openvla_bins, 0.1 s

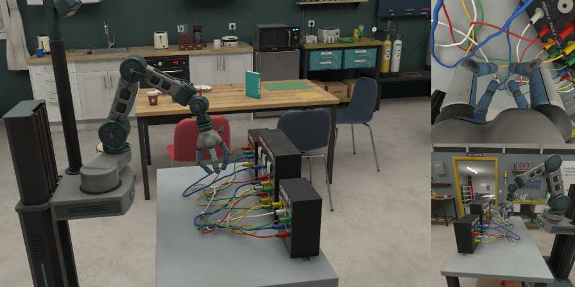R 2 99 1740, 25 95 18, 12 15 -98, 37, tips 0 -28 157, 28 0 158, 0 28 158, -28 0 158. Base. Camera 862, -3 -94 -35

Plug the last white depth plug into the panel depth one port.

122 133 123 125 153 139 58 128 128 128 128 128 128 128 128 128 128 128 128 128 128 128
